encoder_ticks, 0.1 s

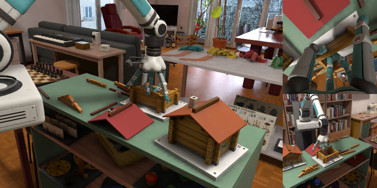R joints -8 37 96 -2 50 -12, 610 74 93, -5 -3 -100, 93 37 -6, 19, tips 0 -18 147, 100 -32 140, 10 14 146, -10 14 146, -92 -30 144. Torso joints 722. Base. Camera 87 -694 470, 49 78 -39, 85 -52 3
1955,2471,3140,2027,2616,1910,19,0,-18,147,100,-32,140,10,14,146,-10,14,146,-92,-30,144,722,0,0,2048

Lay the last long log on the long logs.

1955,2471,3140,2027,2615,1910,29,0,-23,147,105,-34,136,13,18,146,-13,18,146,-105,-34,136,722,0,0,2048
